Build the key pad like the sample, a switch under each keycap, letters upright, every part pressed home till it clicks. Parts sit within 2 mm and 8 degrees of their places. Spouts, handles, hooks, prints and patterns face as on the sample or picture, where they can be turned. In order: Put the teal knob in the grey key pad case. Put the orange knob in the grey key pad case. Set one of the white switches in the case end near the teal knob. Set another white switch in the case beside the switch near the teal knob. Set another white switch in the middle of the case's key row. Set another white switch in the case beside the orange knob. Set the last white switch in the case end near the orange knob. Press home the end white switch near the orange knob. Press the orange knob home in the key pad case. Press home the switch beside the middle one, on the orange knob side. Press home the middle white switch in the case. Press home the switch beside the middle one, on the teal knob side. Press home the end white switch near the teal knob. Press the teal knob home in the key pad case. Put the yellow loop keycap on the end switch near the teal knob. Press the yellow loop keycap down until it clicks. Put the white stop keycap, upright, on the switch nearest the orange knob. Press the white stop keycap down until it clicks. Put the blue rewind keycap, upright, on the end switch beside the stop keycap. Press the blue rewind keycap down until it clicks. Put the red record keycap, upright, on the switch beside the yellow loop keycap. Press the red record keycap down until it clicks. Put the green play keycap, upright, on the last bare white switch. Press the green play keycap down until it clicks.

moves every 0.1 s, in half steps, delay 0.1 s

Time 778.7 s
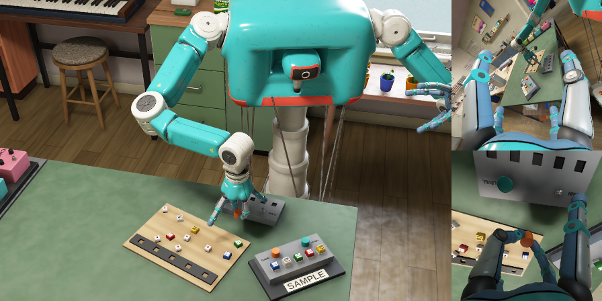C538 R504761518500600500549500413013t500488622i586500617m500514622r414500617e446709562 L621699543403520486485496599126t500573623i573500623m500427623r427500623e675735605

R566506546
R541512530
R519518515
R507518507
R500512502
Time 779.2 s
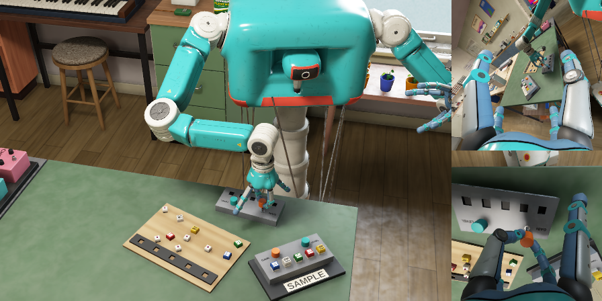C538 R519764528500600500549500413013t500488622i586500617m500515622r414500617e454713560 L621699543403520486485496599126t500573623i573500623m500427623r427500623e675735605

hold
hold
hold
hold
hold
R500498500502502502500
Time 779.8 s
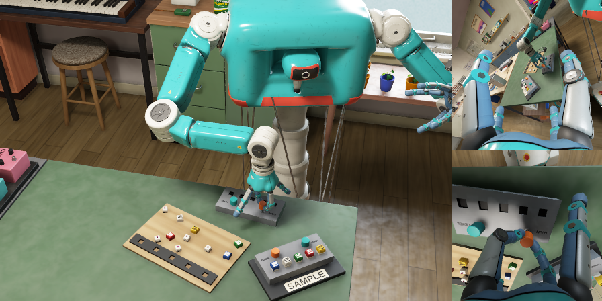C538 R519765529500600500549500413013t500488622i586500617m500514622r414500617e454714561 L621699543403520486485496599126t500573623i573500623m500427623r427500623e675735605

hold
R500500502502500500500
R500502502
R500506502
R500508502
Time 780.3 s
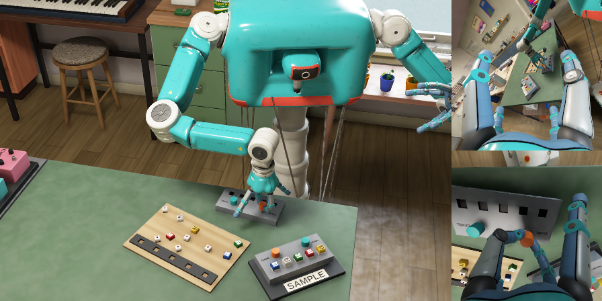C538 R519766529500600502548502412013t500488622i586500617m500514622r414500617e455714561 L621699543403520486485496599126t500573623i573500623m500427623r427500623e675735605

R500510502
R500510502
R500506502
R500502500
hold
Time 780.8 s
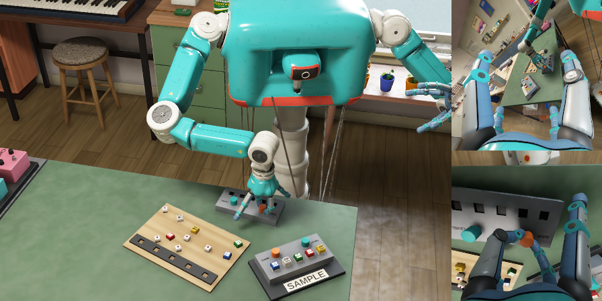C538 R519769529500600502548502412013t500488622i586500617m500514622r414500617e455716561 L621699543403520486485496599126t500573623i573500623m500427623r427500623e675735605

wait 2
Rt500512493m500482490
R500500502t500501499m500498499
Rt500499500m500501500
R500496502t500498500m500502500
R500484502t500497500m500503500
R498468500t500494500i502500498m500505500r498500498
R487460494t500494500i505500496m500505500r495500496
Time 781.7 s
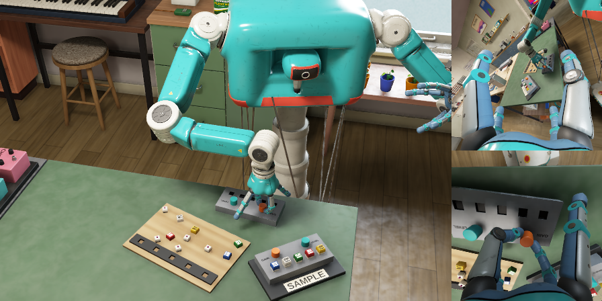C538 R519766529500600502548502412022t500483623i586500617m500518623r414500617e455714561 L621699543403520486485496599126t500573623i573500623m500427623r427500623e675735605

R474460488500502502500i504500497r496500497
R448476476500506502500i510500492r490500492
R423490462498508500500
R408498456498508500500r493500494
R406496454500508500500i506500495r494500495
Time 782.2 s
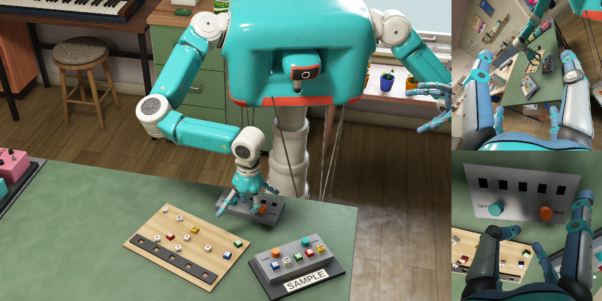C538 R504761521499600501544501410030t500478623i592500612m500522623r408500612e445710563 L621699543403520486485496599126t500573623i573500623m500427623r427500623e675735605

R405496452500508500500i503500497r497500497
R405496452498508500500i503500497r497500497
R405498452498508500500r498500498
R406498454498508500500
R408498454498508500500
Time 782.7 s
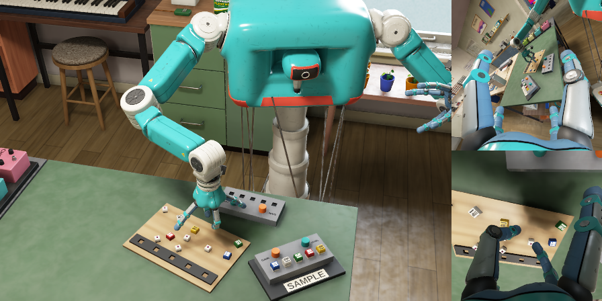C538 R481761509500600501538501407030t500478623i596500609m500522623r405500609e438706566 L621699543403520486485496599126t500573623i573500623m500427623r427500623e675735605

R408500456498508500500
R425512461498506500500
R445526472500506500500
R471528486
R489522498
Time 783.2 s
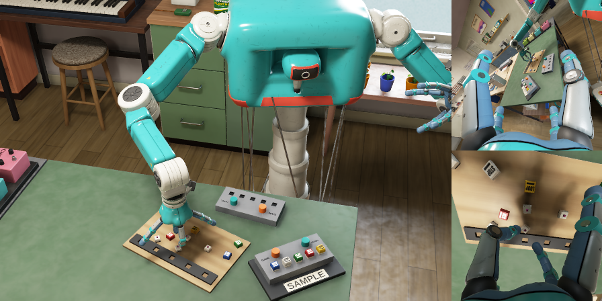C538 R461765499500600501531501405030t500478623i596500608m500522623r404500609e436704567 L621699543403520486485496599126t500573623i573500623m500427623r427500623e675735605

R498512502
R500502502
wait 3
Rt500502500m500497500
Rt500503499i499500501m500496499r501500501
Rt500502500i501500500m500498500r499500500
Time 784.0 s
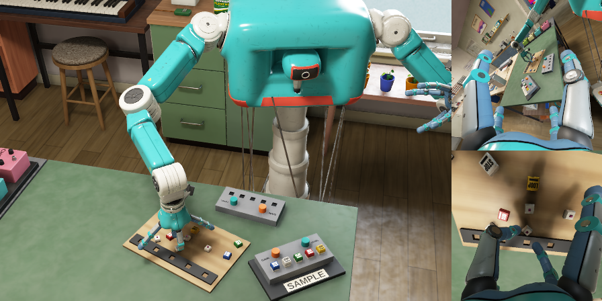C538 R461768499500600501532501405028t500479623i596500608m500521623r404500609e437706567 L621699543403520486485496599126t500573623i573500623m500427623r427500623e675735605

Rt500502499i499500501m500497499r501500501
Rt500500501i500500499m500500501r500500499
Rt500502500i499500501m500496499r501500501
Ri499500501r501500501
Rt500499500i503500497m500501500r497500497
Ri502500498r497500498
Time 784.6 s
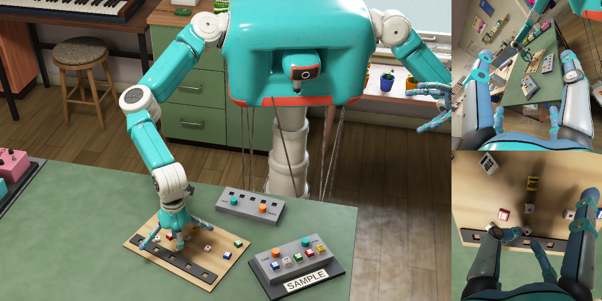C538 R461768499500600501532501405021t500482623i594500611m500516622r406500611e437706567 L621699543403520486485496599126t500573623i573500623m500427623r427500623e675735605

Ri502500498m500503501
Ri503500497
R502498500498500500500
R502506500
R500516502
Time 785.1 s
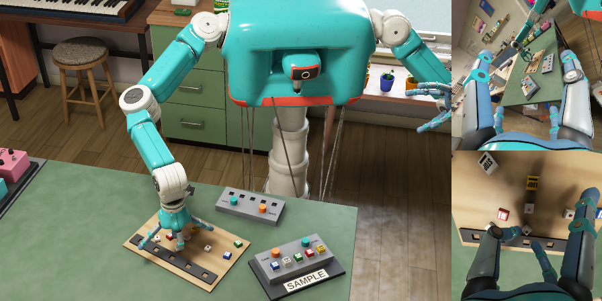C538 R461768499500600500532500405025t500480623i594500611m500519623r404500609e437706567 L621699543403520486485496599126t500573623i573500623m500427623r427500623e675735605

R500522502
R500522502e504504499
R500514502
hold
hold
